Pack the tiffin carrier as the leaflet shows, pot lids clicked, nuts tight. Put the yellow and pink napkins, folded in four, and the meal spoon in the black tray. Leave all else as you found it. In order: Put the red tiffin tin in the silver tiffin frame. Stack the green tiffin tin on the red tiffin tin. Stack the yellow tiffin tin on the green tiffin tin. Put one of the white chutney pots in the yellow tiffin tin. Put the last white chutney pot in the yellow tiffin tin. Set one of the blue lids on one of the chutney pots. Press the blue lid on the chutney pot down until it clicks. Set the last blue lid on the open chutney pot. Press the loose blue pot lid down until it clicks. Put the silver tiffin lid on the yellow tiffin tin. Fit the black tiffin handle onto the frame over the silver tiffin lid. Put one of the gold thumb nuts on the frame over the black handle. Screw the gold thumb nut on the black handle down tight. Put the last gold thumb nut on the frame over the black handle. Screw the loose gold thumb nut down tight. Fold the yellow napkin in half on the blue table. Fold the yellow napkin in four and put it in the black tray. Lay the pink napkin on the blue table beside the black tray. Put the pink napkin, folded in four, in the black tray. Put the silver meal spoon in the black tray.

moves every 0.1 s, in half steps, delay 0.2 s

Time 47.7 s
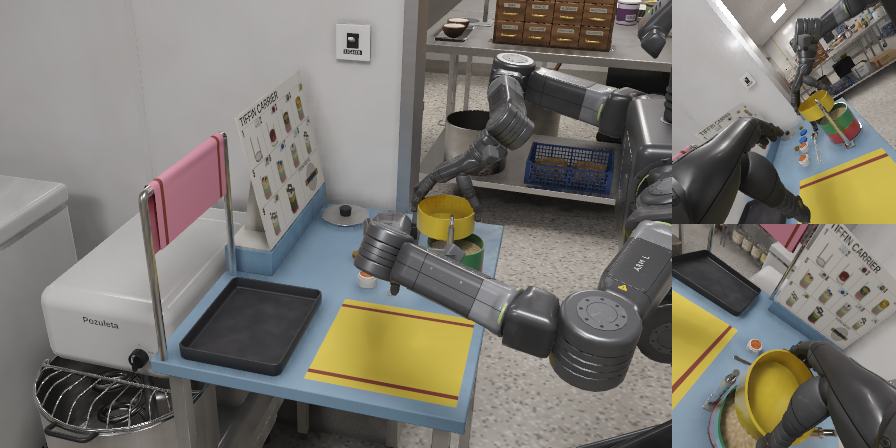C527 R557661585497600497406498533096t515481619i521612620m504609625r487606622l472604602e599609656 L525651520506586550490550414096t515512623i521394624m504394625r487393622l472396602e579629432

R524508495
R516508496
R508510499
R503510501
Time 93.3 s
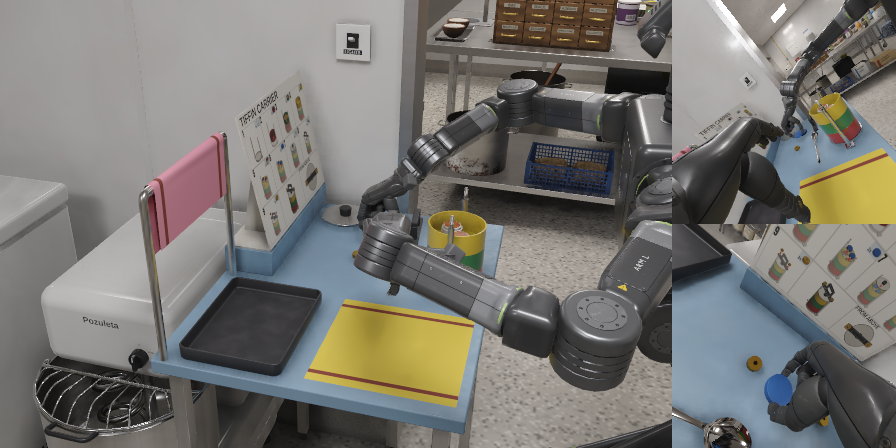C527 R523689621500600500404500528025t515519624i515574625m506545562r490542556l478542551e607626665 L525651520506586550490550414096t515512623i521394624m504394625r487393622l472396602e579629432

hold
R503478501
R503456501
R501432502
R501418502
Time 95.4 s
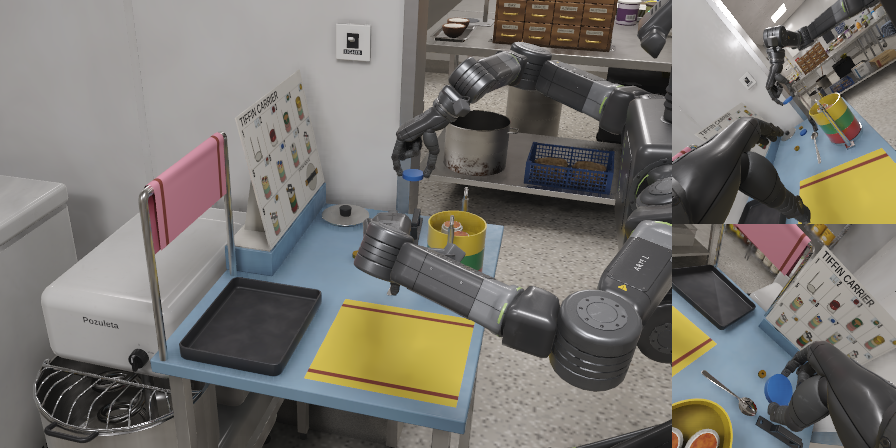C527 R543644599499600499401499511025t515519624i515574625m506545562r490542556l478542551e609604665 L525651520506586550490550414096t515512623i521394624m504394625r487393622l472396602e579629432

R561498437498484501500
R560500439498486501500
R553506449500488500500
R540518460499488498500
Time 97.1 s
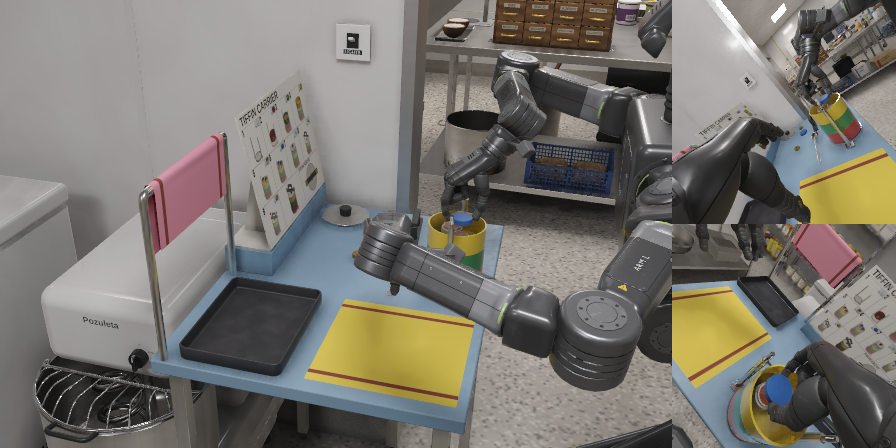C527 R563658578499600497400499494025t515519624i515574625m506545562r490543556l478542551e602608659 L525651520506586550490550414096t515512623i521394624m504394625r487393622l472396602e579628432

R503514501502500499500t499507499i501492499
R503520501t500505500i501495499m500499502r500500501l501500501
R503524501m500499503r500499502l501499502
R503526501501500502500m500499504r500499503
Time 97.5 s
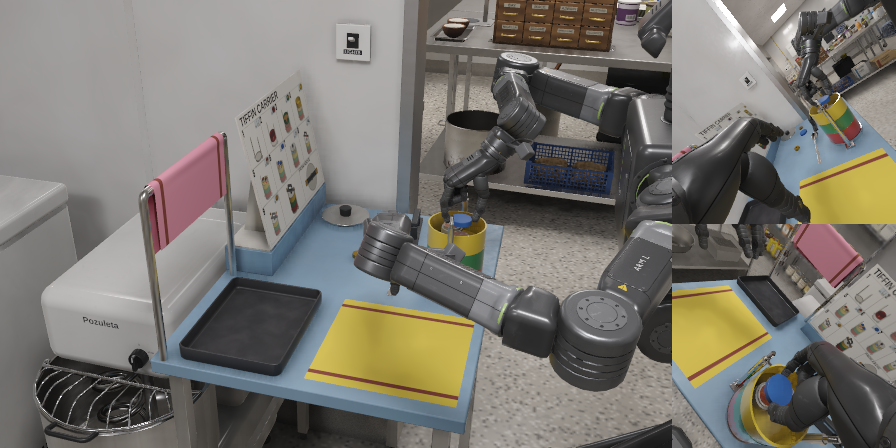C527 R562660578500600498400499494026t514519624i515574625m506545562r490543556l478542551e601610659 L525651520506586550490550414096t515512623i521394624m504394625r487393622l472396602e579628432

R503520501t501507499i501494499l500499502
R503514501t501508499i501493499m500500501
R503508501t501509499i501492499m500500499r500500499l500501500
R503506501t501510499i501490499m500500498l501501498
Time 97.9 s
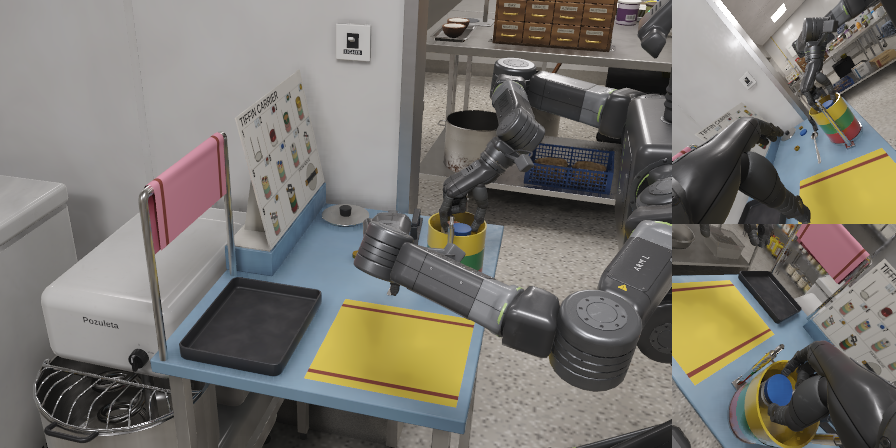C527 R562665578499600499400499494026t514519624i515574625m506544566r490542559l478540553e601613659 L525651520506586550490550414096t515512623i521394624m504394625r487393622l472396602e579628432

R503506501t501511498m500501498r500501498
R503506501i500489498m500501498r500501498l500500498
R503504501t501508499i500492499
R503502501t501504499i500494499m500499500r500500501l500500501
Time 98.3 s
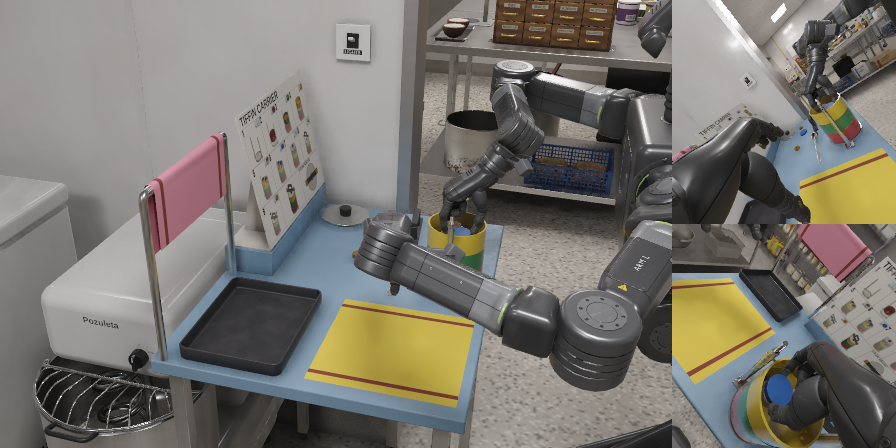C527 R562667578499600499400499494025t515519624i516575626m506545564r490542557l479541552e601614659 L525651520506586550490550414096t515512623i521394624m504394625r487393622l472396602e579628432

Rm500499502r500499502
Rm500499503l501499502
Rt501507499
Rt501508499i501493499m500500501
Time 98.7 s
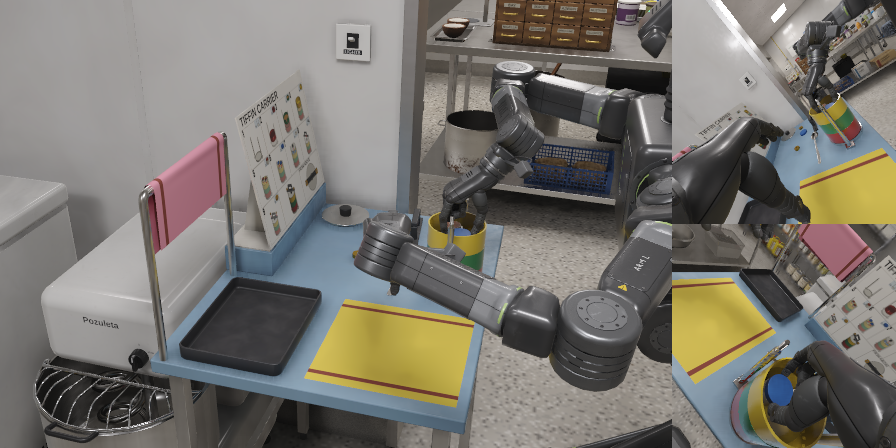C527 R562667578499600499400499494026t515518624i515574625m506544565r490542558l478541553e600614659 L525651520506586550490550414096t515512623i521394624m504394625r487393622l472396602e579628432

R503500503t501509499i501492499m500500499
Rt501507499i501493499r500500499l500501499
Rt500502500i500498500m500500499l500501500
R503498501t500499500i500501500m500500501r500500501l500500501
Rt500498500i500501500r500500501l500499501
Rt500497500i500502500
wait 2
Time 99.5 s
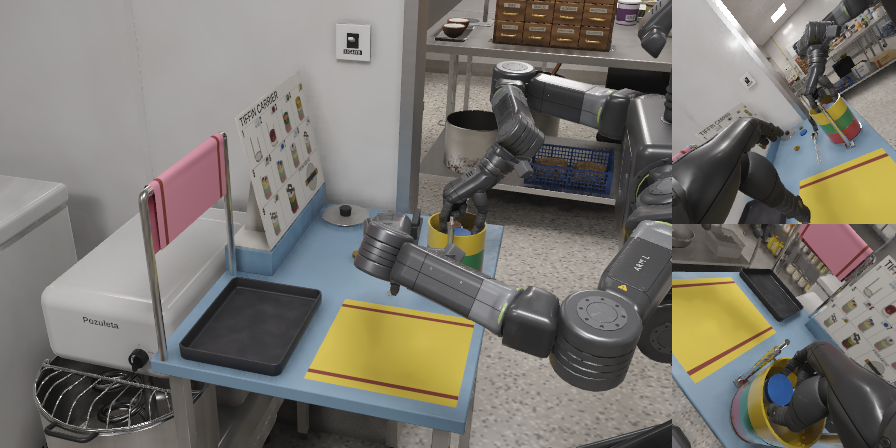C527 R563667578499600499400499494029t515516624i515577626m506544567r490542559l478540554e601614659 L525651520506586550490550414096t515512623i521394624m504394625r487393622l472396602e579628432

Ri500501500m500500502r500499502l501500501
Rm500500505r500498503l501499503
Rm500500506r500498503l501499504
Rr500499503l500499504
Rm500500503l500500502
Rr500500502l500500502
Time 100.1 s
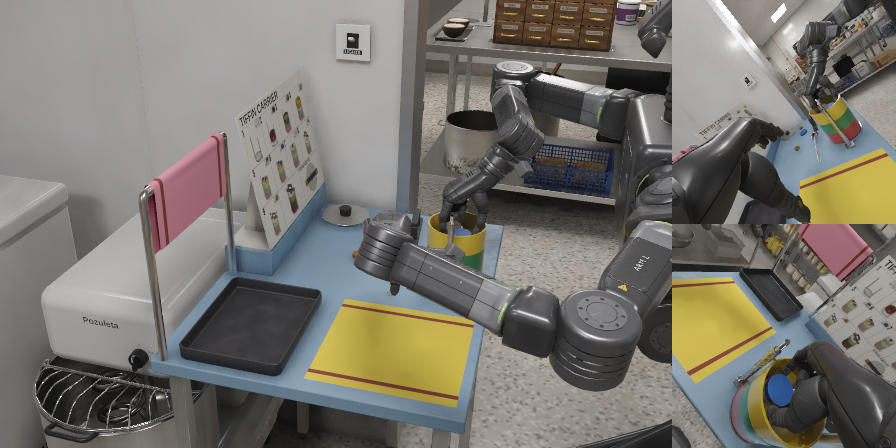C527 R563667578499600499400499494030t515516624i515578626m506544572r490540562l479539557e601614659 L525651520506586550490550414096t515512623i521394624m504394625r487393622l472396602e579628432

Rr500500502
R501496502
R501490502r500501501
R503484501
R503480501
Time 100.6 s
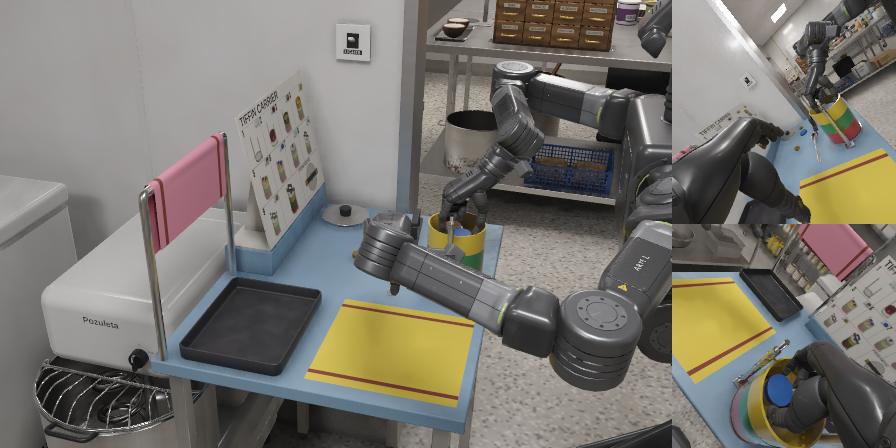C527 R562667578499600499400499494030t515516624i515578626m506544574r490540565l479539560e601614659 L525651520506586550490550414096t515512623i521394624m504394625r487393622l472396602e579628432

R503482501
R503486501
R503490501
hold
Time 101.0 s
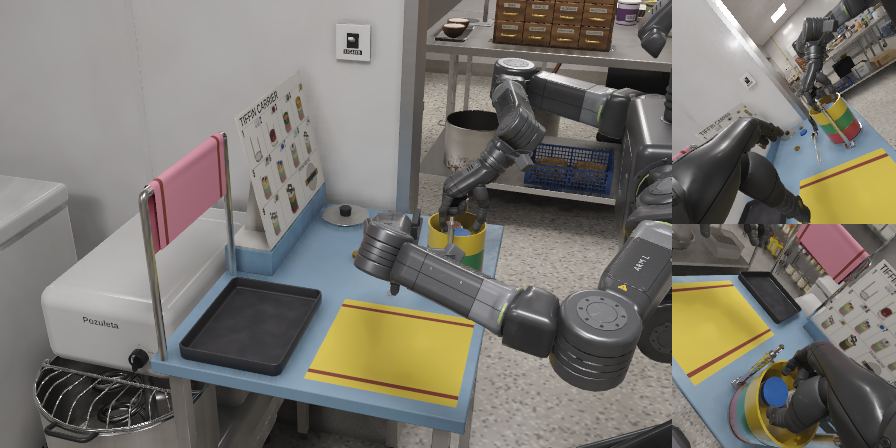C527 R562663578499600499400499494030t515516624i515578626m506544574r490540566l479539560e601612659 L525651520506586550490550414096t515512623i521394624m504394625r487393622l472396602e579628432

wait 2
R503498503502500499500t500505500i500495500
hold
R503498503502500499500i500495500
Rt500504500i500494500
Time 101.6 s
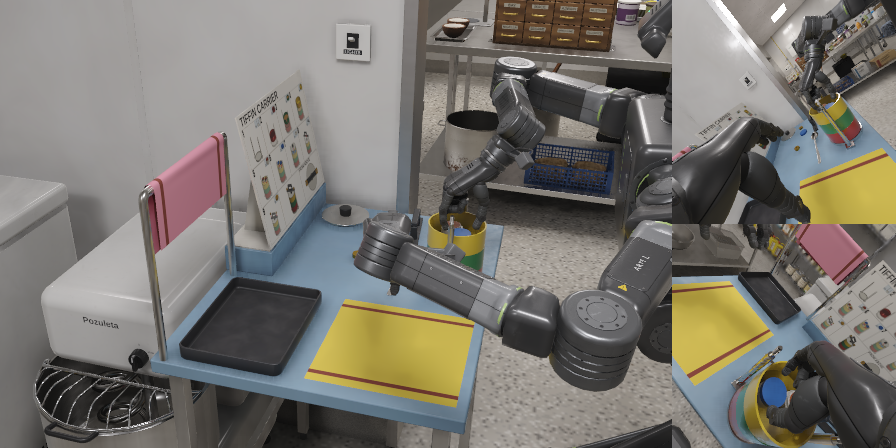C527 R563663578499600499400499494027t515518624i515576626m506544574r490540566l479539560e601611659 L525651520506586550490550414096t515512623i521394624m504394625r487393622l472396602e579628432

Ri500494500
Rt500504500i500494500
Rt500504500i500494500
Rt500504500i500494500
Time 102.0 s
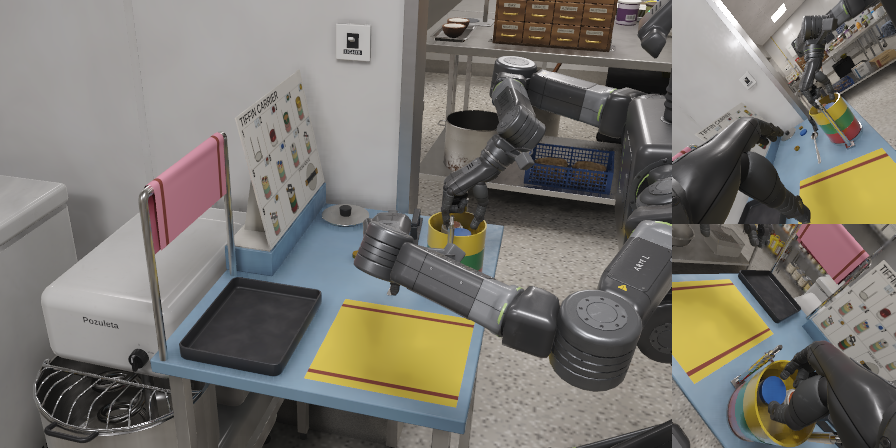C527 R563663578500600500400500494019t515522624i515569626m506544574r490540566l479539560e601611659 L525651520506586550490550414096t515512623i521394624m504394625r487393622l472396602e579628432

Rt499504500i500494500
Rt500504500i501494500
Rt500504500i501494500
Rt500504500i501494500
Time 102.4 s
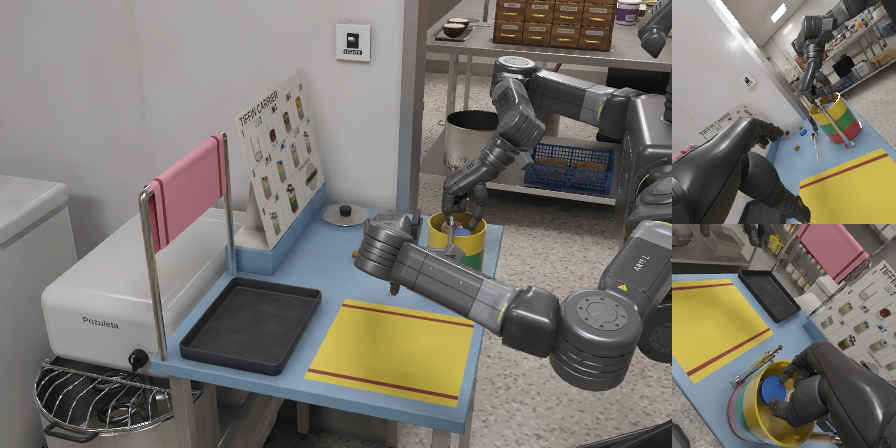C527 R563663578500600500400500494011t515527624i515562626m506544574r490540566l479539560e601611659 L525651520506586550490550414096t515512623i521394624m504394625r487393622l472396602e579628432

Rt500504500i501494500
Rt500505500i501494499
Rt500505500i500495499
Rt500505500
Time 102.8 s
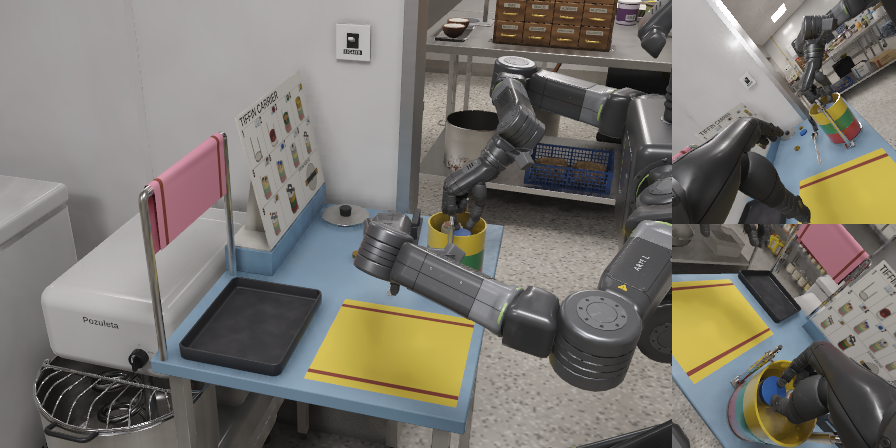C527 R563663578500600500400500494003t515531624i517555626m506544574r490540566l479539560e601611659 L525651520506586550490550414096t515512623i521394624m504394625r487393622l472396602e579628432

R501502502t500505500
R501504502t500505500
R503506501t500505500
R503508501t500505500
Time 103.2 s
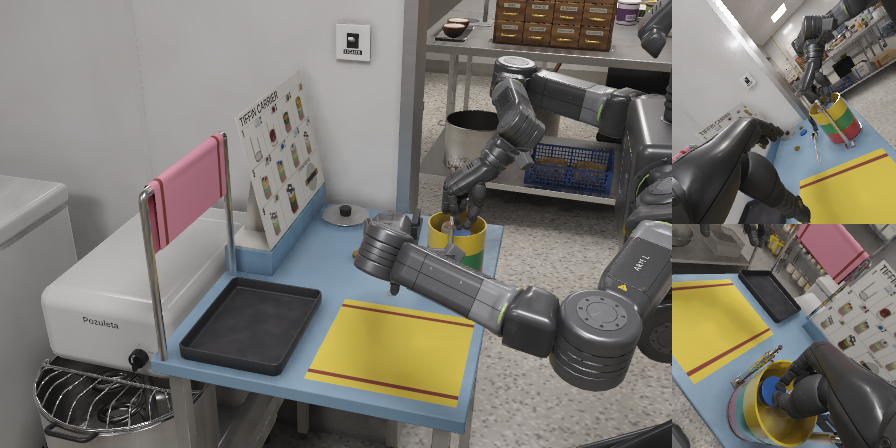C527 R562663578500600500400500494000t515537624i517551625m506544574r490540566l479539560e601611659 L525651520506586550490550414096t515512623i521394624m504394625r487393622l472396602e579628432

R503508501t500504499i501496499
R503506501t500505498i501494498m500500498r500500498l500501498
R503508501t501513495i502486495m500500497r500500497l501500497
R501510502t502520492i503480491m500500497l501500497
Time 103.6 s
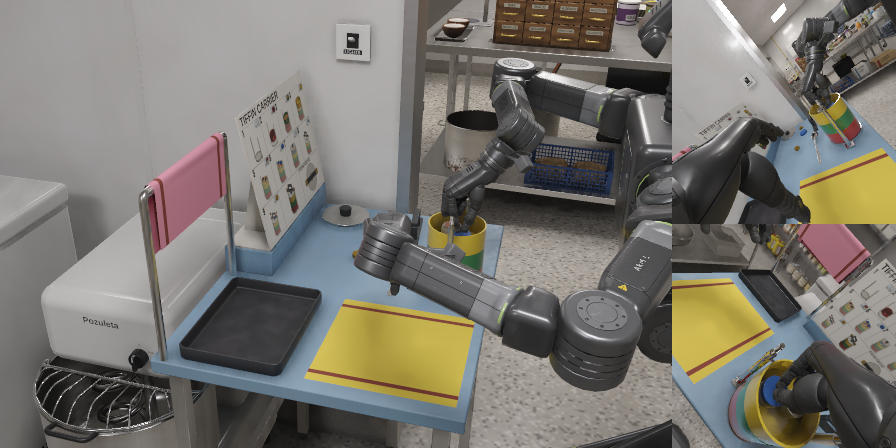C527 R563664578500600500400500494000t515540625i517552626m506544574r490540566l479539560e600612659 L525650520506586550490550414096t515512623i521394624m504394625r487393622l472396602e579628432

R501512502t503522491i504478490m500500497r500500497l501500498
R501514502m500500497r500500497l501500498
Rm500500497l500500498
R501514504t502518493i502485493m500500497r500500497l500500498
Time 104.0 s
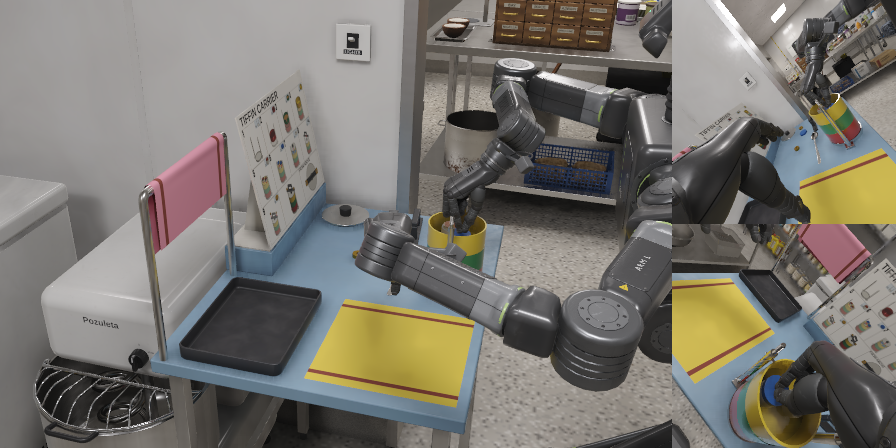C527 R563665578499600500400499494000t514540624i518549625m506544570r490540562l479539556e600612658 L526650520505586550490550414096t515512623i521394624m504394625r487393622l472396602e579628432

Rt503517494i502486494m500500497l500501498
Rt503520492i503483492m500500497r500501498
Rt503522491i502479490m500500497l500501498
Rm500501498r499501498
